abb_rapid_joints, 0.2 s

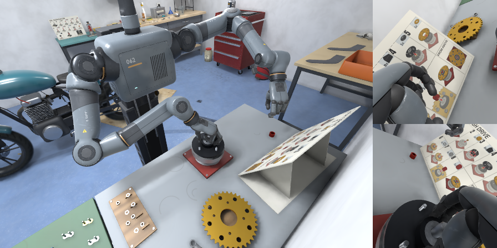R joints 32 32 -66 127 17 -75 43, 409 76 113, 2 2 -100, 73 68 3, 45, tips 17 16 124, 26 77 125, 6 78 124, -13 42 56. L joints 21 101 -32 118 106 -39 -18, 516 348 183, -1 -1 -100, -76 65 0, 21, tips 17 -20 108, 26 -72 109, 6 -44 75, -13 -40 66. Torso joints 733. Base. Camera 780 -296 668, -61 44 -66, 62 78 -6
T_ROB_R: MoveAbsJ [32.1,31.7,-65.8,127.3,17.0,-75.3,43.5], vmax, fine, tool0;
T_ROB_R: g_MoveTo 44.9;
T_ROB_R: Set_thumb [16.6,15.8,123.7];
T_ROB_R: Set_index [26.3,76.7,124.6];
T_ROB_R: Set_middle [5.6,77.6,124.4];
T_ROB_R: Set_ring [-13.5,42.0,56.5];
T_ROB_L: MoveAbsJ [21.1,100.7,-32.1,118.0,106.3,-39.0,-18.3], vmax, fine, tool0;
T_ROB_L: g_MoveTo 20.9;
T_ROB_L: Set_thumb [16.9,-20.4,107.9];
T_ROB_L: Set_index [26.2,-71.6,108.9];
T_ROB_L: Set_middle [5.6,-43.9,74.6];
T_ROB_L: Set_ring [-13.1,-40.2,66.3];
Set_torso [732.9];
Set_base [0.0,0.0,0.0];

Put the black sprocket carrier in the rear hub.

T_ROB_R: MoveAbsJ [31.9,31.8,-66.0,127.3,16.7,-75.1,43.4], vmax, fine, tool0;
T_ROB_R: g_MoveTo 13.8;
T_ROB_R: Set_thumb [17.7,25.8,121.6];
T_ROB_R: Set_index [25.8,71.2,123.6];
T_ROB_R: Set_middle [5.6,71.7,122.9];
T_ROB_R: Set_ring [-13.4,42.1,56.4];
T_ROB_L: MoveAbsJ [21.1,100.7,-32.1,118.1,106.3,-38.9,-18.2], vmax, fine, tool0;
T_ROB_L: g_MoveTo 21.0;
T_ROB_L: Set_thumb [17.0,-20.3,107.9];
T_ROB_L: Set_index [25.7,-71.7,108.8];
T_ROB_L: Set_middle [5.6,-43.9,74.7];
T_ROB_L: Set_ring [-13.2,-40.2,66.3];
